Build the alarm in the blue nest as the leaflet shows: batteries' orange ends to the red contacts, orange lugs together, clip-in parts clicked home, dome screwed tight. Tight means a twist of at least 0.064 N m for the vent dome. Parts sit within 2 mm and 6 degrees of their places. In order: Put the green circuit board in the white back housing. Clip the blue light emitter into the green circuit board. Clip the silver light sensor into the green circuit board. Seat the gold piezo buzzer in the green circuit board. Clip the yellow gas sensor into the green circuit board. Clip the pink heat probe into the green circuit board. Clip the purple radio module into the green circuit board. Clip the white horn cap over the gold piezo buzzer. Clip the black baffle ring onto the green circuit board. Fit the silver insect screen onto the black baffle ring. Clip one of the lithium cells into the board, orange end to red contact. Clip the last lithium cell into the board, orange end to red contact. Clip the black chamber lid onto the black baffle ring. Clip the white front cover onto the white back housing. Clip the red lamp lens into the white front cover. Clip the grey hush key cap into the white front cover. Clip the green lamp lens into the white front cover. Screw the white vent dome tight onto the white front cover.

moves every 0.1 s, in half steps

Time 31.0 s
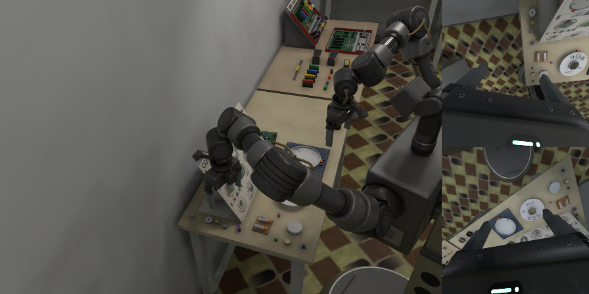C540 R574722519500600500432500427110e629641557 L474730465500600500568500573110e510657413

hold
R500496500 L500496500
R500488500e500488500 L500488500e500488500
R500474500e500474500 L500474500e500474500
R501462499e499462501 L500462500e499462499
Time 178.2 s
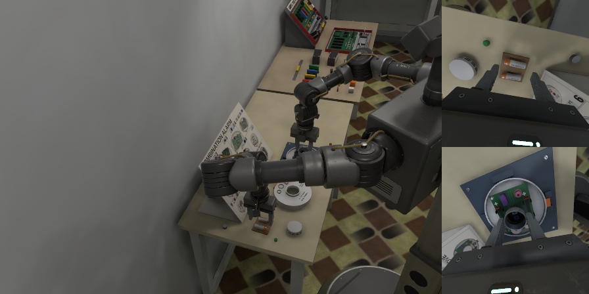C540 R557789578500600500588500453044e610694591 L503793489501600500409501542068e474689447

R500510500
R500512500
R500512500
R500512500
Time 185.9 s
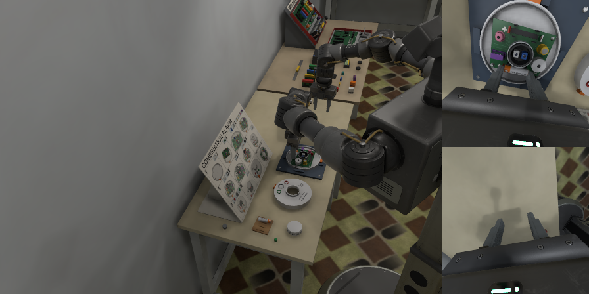C540 R587779638500600500588500453050e634685607 L548795581500600500463500407049e534700529

L500506500
L500502500500500500512
hold
hold
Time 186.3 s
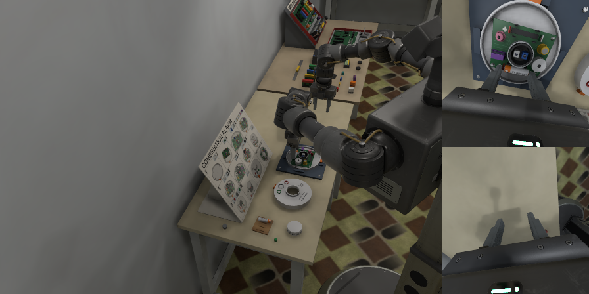C540 R587779639500600500588500453050e634685607 L548795582500600500463500407061e533700528

hold
L501500498
L501494498
L501486498
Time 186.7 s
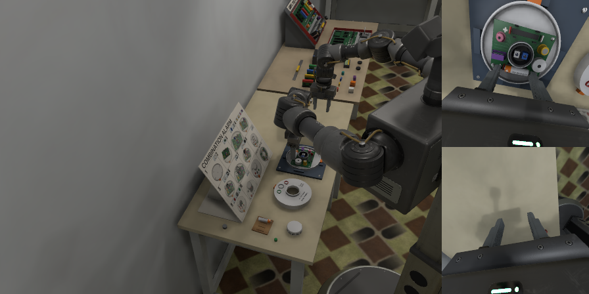C540 R587779639500600500588500453050e634685607 L548794581500600500463500407061e533699528

L500484500
hold
L500496500
L498498499498500499465
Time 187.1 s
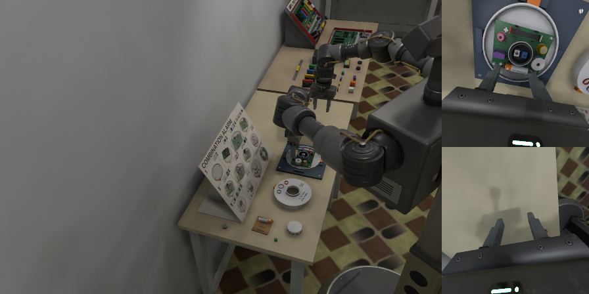C540 R587779639500600500588500453050e634685607 L548792582500600500463500407061e532698528

hold
L500500500500500500500
hold
hold
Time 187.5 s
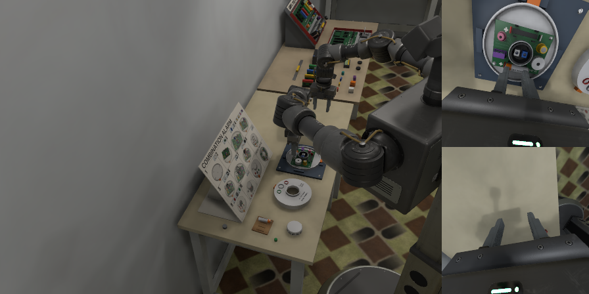C540 R587779639500600500588500453050e634685607 L548792582500600500463500407026e533698529

hold
hold
L498506499
L498514499
L500518500
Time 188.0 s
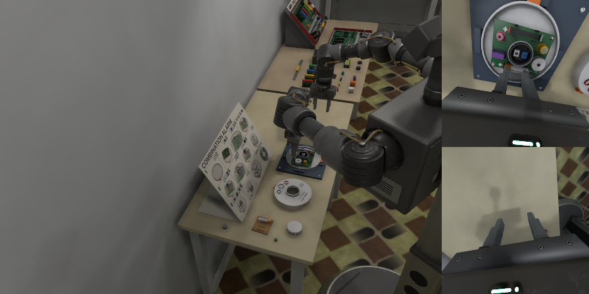C540 R587779638500600500588500453050e634685607 L548794581500600500463500407026e533699528

L500518500
L500518500
hold
hold
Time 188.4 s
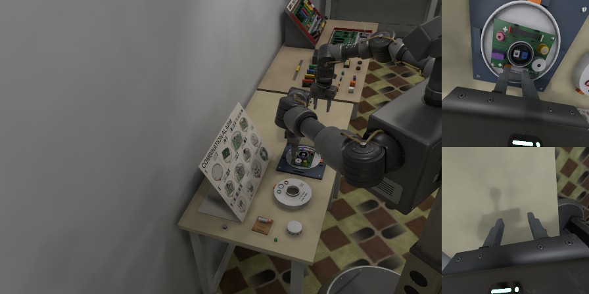C540 R587779638500600500588500453050e634685607 L548794581500600500463500407026e534699529

L500506500
L501494498
L495470489500506500500
L489448475500514500500
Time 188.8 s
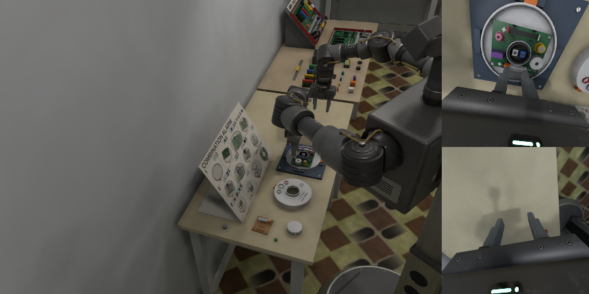C540 R587779639500600500588500453050e634685607 L547791580500600500460500408026e531698528

L473456446500528500500
L463480418500540500500
L452498403500548500500e402478441
L451504400498550499540e410480437
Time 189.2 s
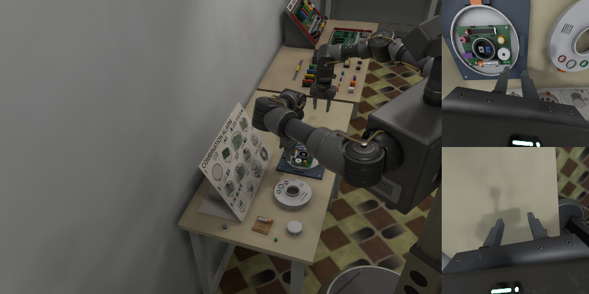C540 R587779638500600500588500453050e634685607 L539787564499600501436500423026e513691519

L453508399498552499540e418482435
L454506400498552499540e424488432
L452504400500550500540e427486427
L453506399498550499500
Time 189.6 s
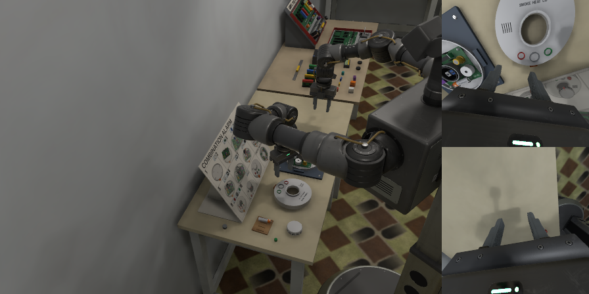C540 R587779639500600500588500453050e634685607 L530788544500600501413500451064e497688505

L454506400498550499500
R500500500 L453506401498550499500
L453506401500550500500
L453506401500550500500
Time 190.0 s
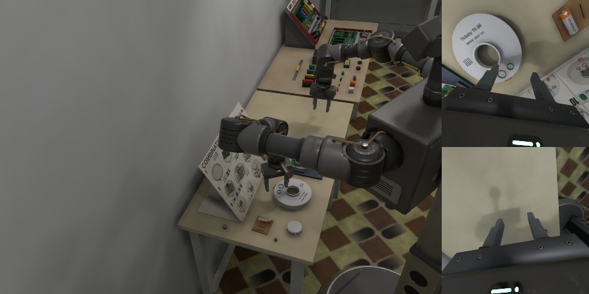C540 R587779639500600500588500453050e634685607 L520789523500600500401500485068e486687489

L453506399500552500500
L455506403498550499500e462490410
L459506411498546499500
L463506421500540500500e477502416
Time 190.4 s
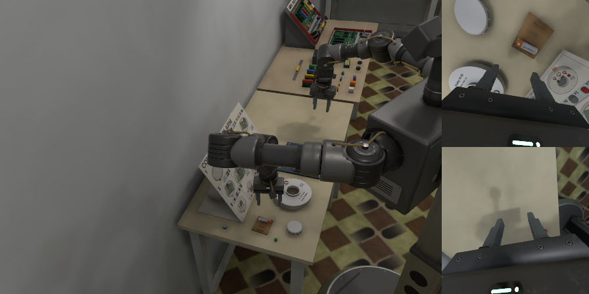C540 R587779638500600500588500453050e634685607 L511790504500600500402500519068e477685470

L472506437500532500500e480516419
L477508451500524500500e489516437
L484510468499516502500e493512462
L490510483499510502500
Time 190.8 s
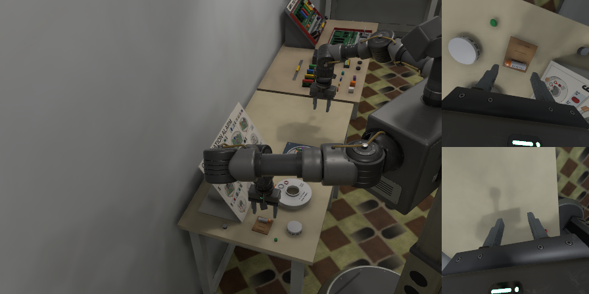C540 R587779638500600500588500453050e634685607 L507792495500600500406500534068e475688457

hold
hold
L500500500
hold
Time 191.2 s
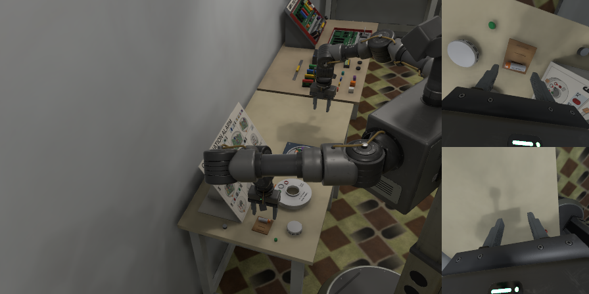C540 R587779639500600500588500453050e634685607 L507793495500600500406500535068e474688457

hold
L500508497
L500514497501498498500
L498524496
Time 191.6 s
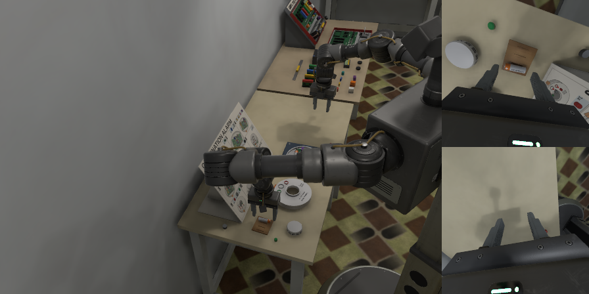C540 R587779639500600500588500453050e634685607 L507795495500600500406500534068e474689456

L498528496
L500524497
L501516498
hold
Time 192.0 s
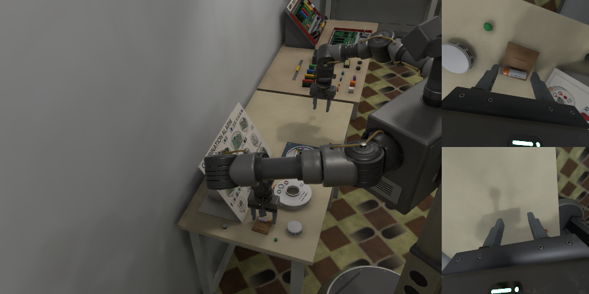C540 R587779639500600500588500453050e634685607 L506799494500600500406500534068e475693456

hold
hold
L500500500500500500472
hold
hold
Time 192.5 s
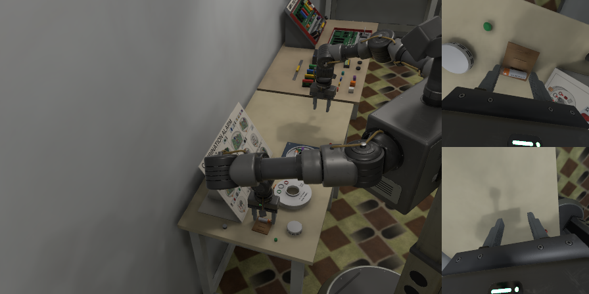C540 R587779639500600500588500453050e634685607 L506799494500600500406500534054e475693456

hold
hold
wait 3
L500488500
L502474501500498500500
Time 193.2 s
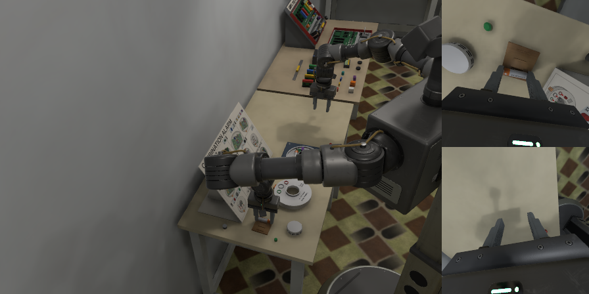C540 R587779639500600500588500453050e634685607 L506798494500600500406500534049e475692456

L511456513500492500500
L524446532500484500500
L542456558499470502500e513476577
L558476580497456500500e525488608
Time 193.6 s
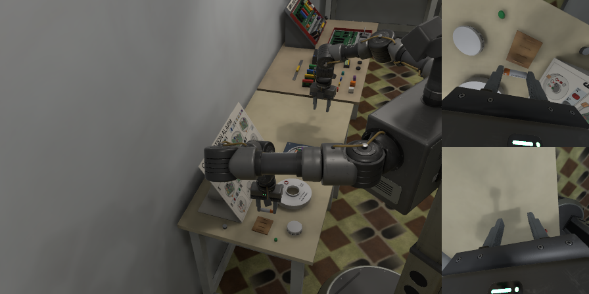C540 R587779638500600500588500453050e634685607 L511789500500600501403500523049e475687462

L568488594498450499500e536498618
L569492595500450500500
L569492595502448501500
L569492592500448500500
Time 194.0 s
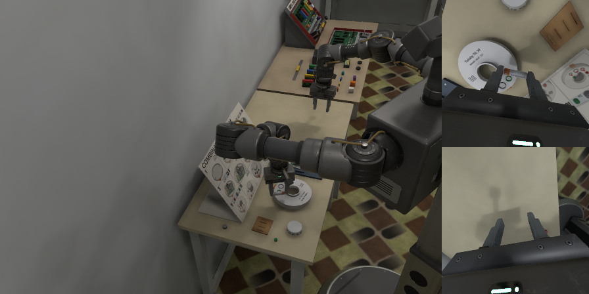C540 R587779639500600500588500453050e634685607 L525787519500600500401500487049e484688486

L569490592500448500500
L568490594500450500500
L568492594502450501500e566504583
L569492592502448501500e573506580
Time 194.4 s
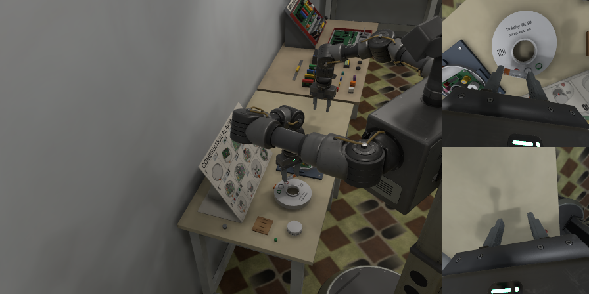C540 R587779639500600500588500453050e634685607 L539786539500600500412500453049e497689504

L569492592500448500500e576502575
L569492592500448500500e581504572
L568490594503448500500e583506566
L569492592502450501500e590494560
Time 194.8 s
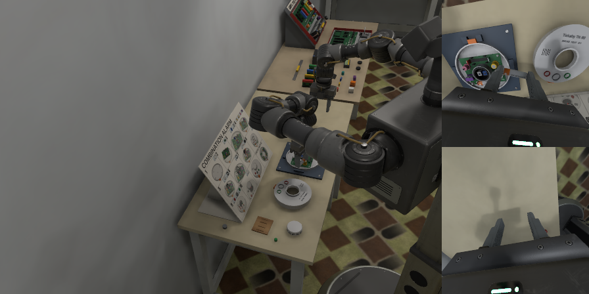C540 R587779639500600500588500453050e634685607 L553784558500600500435500424049e513690519

L562496585502454501500e592494557
L553502573502460501500e585502547
L538518553501472498500
L521534533501482498500
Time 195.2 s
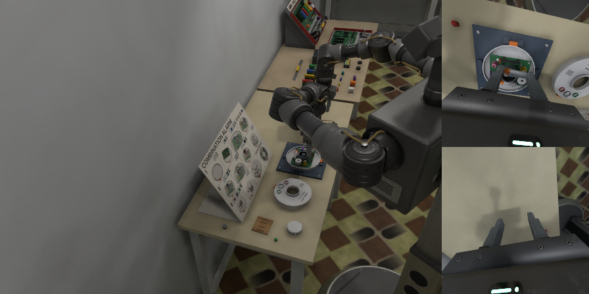C540 R587779639500600500588500453050e634685607 L564785573500600500459500409049e530691529

L508534516
L504524505
L500512500502500501500
L501504498
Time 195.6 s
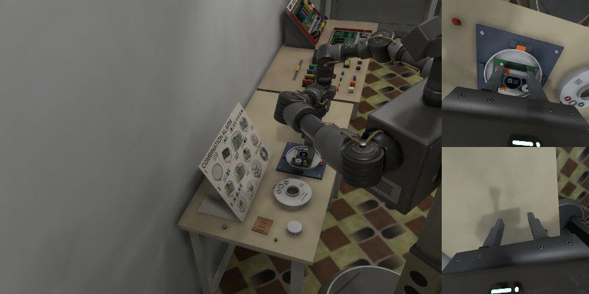C540 R587779639500600500588500453050e634685607 L565790575500600500463500407049e534695529

hold
hold
hold
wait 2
L500506497
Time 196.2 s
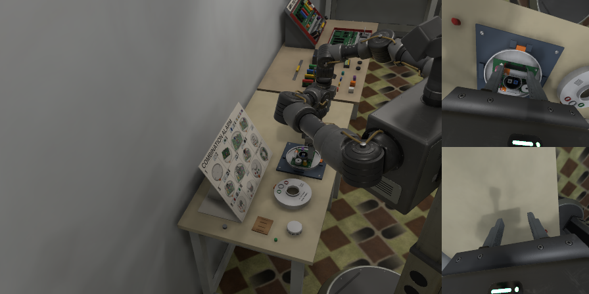C540 R587779639500600500588500453050e634685607 L565790575500600500463501407049e534695529

L500510497
L500512497
L498508499
L500508500
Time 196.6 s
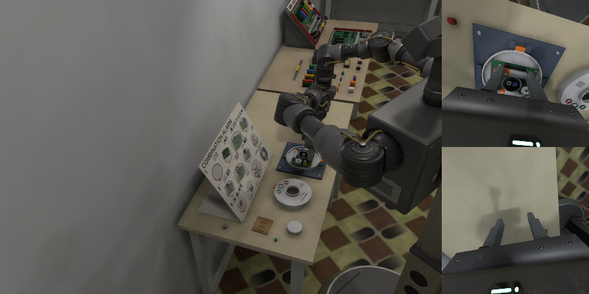C540 R587779639500600500588500453050e634685607 L565792574500600500463500407049e534696529

L500510500
L501512498
L501512498
L500510500
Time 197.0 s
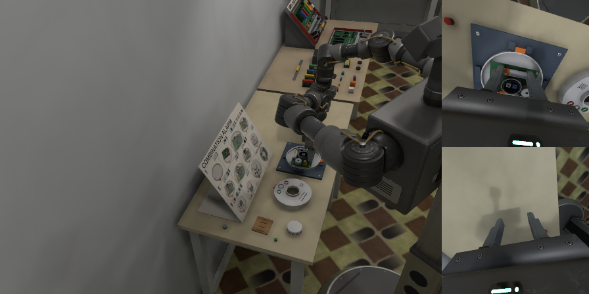C540 R587779638500600500588500453050e634685607 L565794574500600501463501407049e534698529

L498512499
hold
L497508500497500500500
L497508500
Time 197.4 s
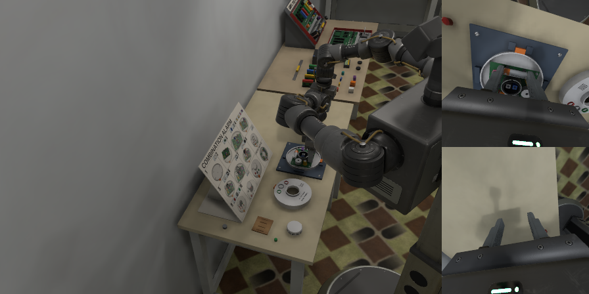C540 R587779638500600500588500453050e634685607 L565795574500600500463500407049e535698529

L497508500500500500500
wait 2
L497504500
L498502499500500500512
hold
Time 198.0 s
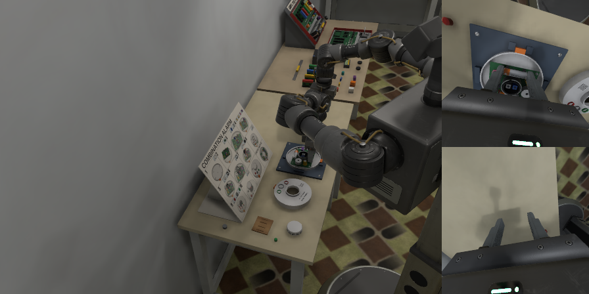C540 R587779638500600500588500453050e634685607 L565795574500600500463500407049e535698529

hold
hold
L499500502
L499492502
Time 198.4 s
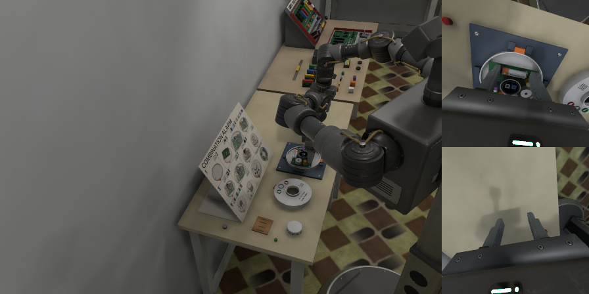C540 R587779639500600500588500453050e634685607 L565795574500600500463500407061e535698529

L499486502
L500486500
L501490498
hold
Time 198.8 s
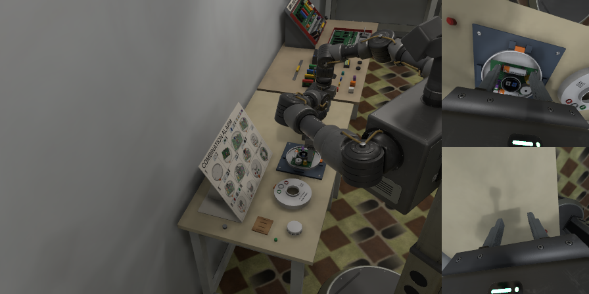C540 R587779639500600500588500453050e634685607 L565792574500600500463500407061e534697529

hold
hold
L500500500500500500465
hold
hold
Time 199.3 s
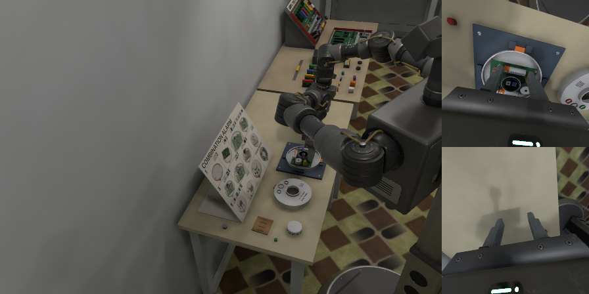C540 R587779639500600500588500453050e634685607 L565792574500600500463500407044e534697529

hold
hold
hold
L500504500
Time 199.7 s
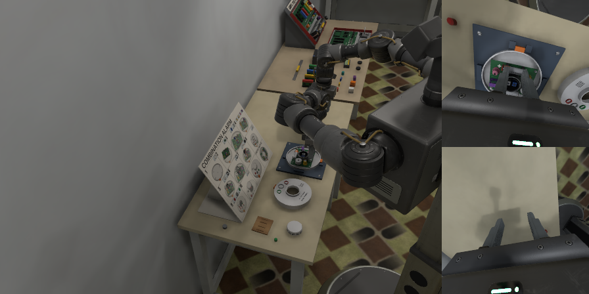C540 R587779639500600500588500453050e634685607 L565792574500600500463500407026e534697529

L500510500
L498516499
L498518499
L498518499
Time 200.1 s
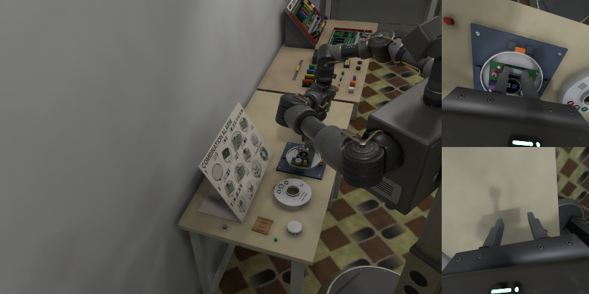C540 R587779638500600500588500453050e634685607 L565794574500600500463500407026e535698529

hold
hold
hold
R492502497500502500514 L498506499
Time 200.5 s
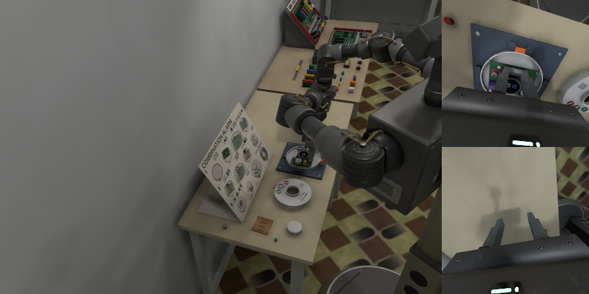C540 R587779638500600500588500453050e634685607 L565794574500600500463500407026e535698529

R483500490500504500500 L500494497
R468500479500508500500 L500468493498496499500
R455498467500512500500 L503444485500492500500
R440498454501516498500 L510436470500482500500
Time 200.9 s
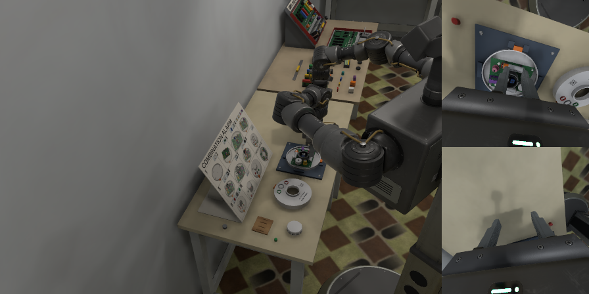C540 R580779633500600500585500447064e630686606 L566787572500600500466500406026e532695529

R432498448501518498500 L516446455500476500500e468460489
R432500450500518500500 L514460453500474500500e474456491
R440500456500516500500 L512472459500478500500e482460494
R453502466500512500500 L510484473498484499500e491474499
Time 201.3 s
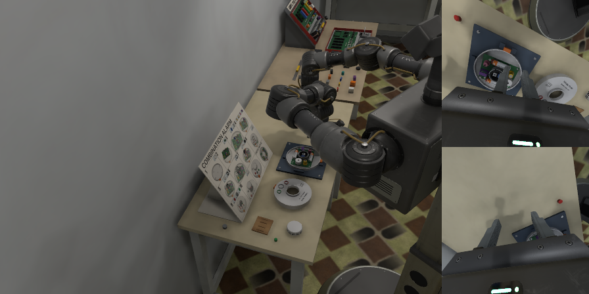C540 R567779624500600500578500437064e619687599 L569779564500600501483501402026e527687527

R463500473500510500500 L507490483497490500500e498480499
R476500482 L501494491e502486501
R485500489500504500500 L501500496500498500500
R494500495
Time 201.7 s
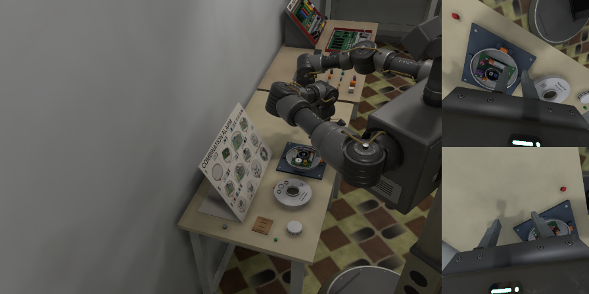C540 R562779620500600500575500434064e613689595 L569778562500600500486500401026e526684527

hold
R500500500
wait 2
R502500501
R504500501
B500500502
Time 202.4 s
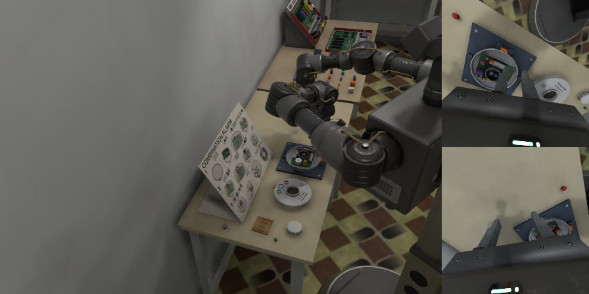C540 R562779620500600500575500434064e613689595 L569779562500600500486500401026e526684527

R504500501 L498500499 B500500504
R504498501500502500500 L495500496 B501500505
R506498502 L494500495500498500500 B501500506
R509500502500502500500 L495500496 B501500508
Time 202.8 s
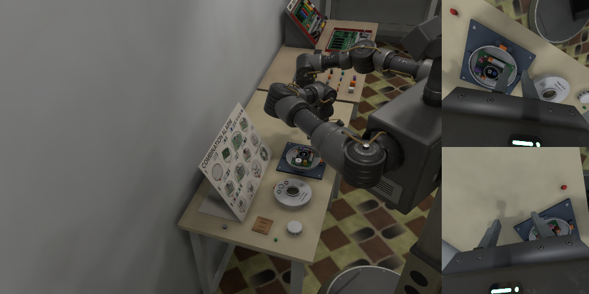C540 R561779620500600500575500434064e613688596 L567779561500600500488500401026e525684526

R512502504 L497500498 B500500509
R516500505500502500500 L498498496500498500500 B501500510
R521498506500504500500 L498498496 B501500511
R522498507500504500500 L497500498 B501500512
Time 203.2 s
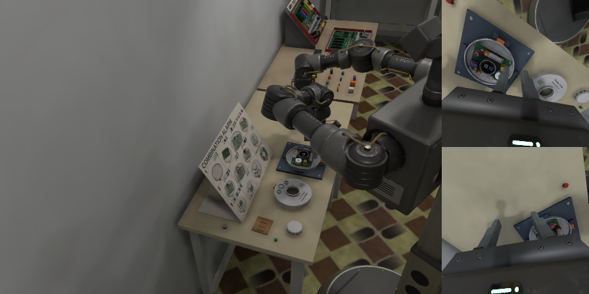C540 R560779619500600500576500435064e612688598 L564778559500600500492500400026e522684523

R525500510500504500500 L496500499 B501500513
R528500510500504500500 L497500497 B501500514
R531500510500506500500 L497500497500498500500 B501500515
R531500510500506500500 L498500496 B501500516
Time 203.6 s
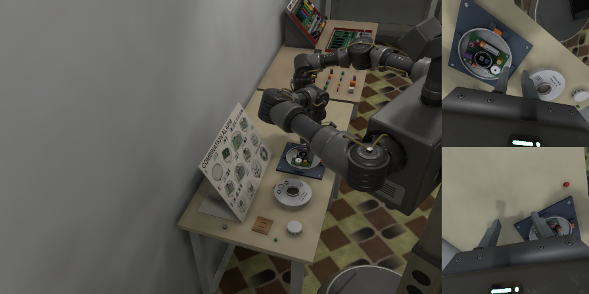C540 R559779619500600500577500436064e613688602 L559779556500600500496500400026e519684518

R533500510500506500500 L497500497 B502500517
R536500513500506500500 L497500497 B502500518
R539500514500508500500 L494500497 B502500519
R540500516500508500500 B501500519
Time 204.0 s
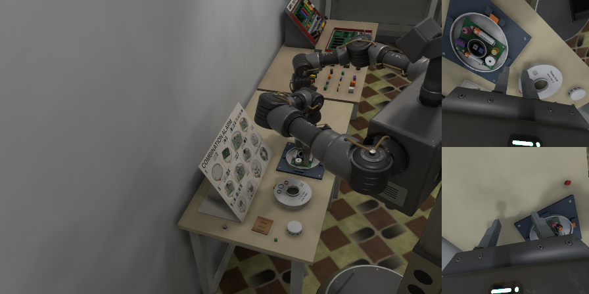C540 R558779619500600500577500436064e613687607 L553779552500600500502500400026e515684512

R544498515500508500500 L497498497500498500500 B502500520
R545498517500508500500 B502500521
R544500516500508500500e542490523 L497500497 B502500522
R546502517499508499500e543494522 B502500523
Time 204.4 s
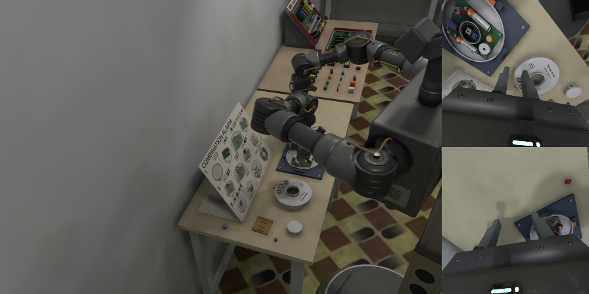C540 R557779618500600501577500436064e613687612 L547778548500600500509500400026e512684505

R549500517500508500500e550498525 L497500497 B502500523
R554500519500508500500e554500527 L499500496 B502500524
R554498520500510500500 L500500497500498500500 B502500524
R554498521499510498500 L500500497 B502500525
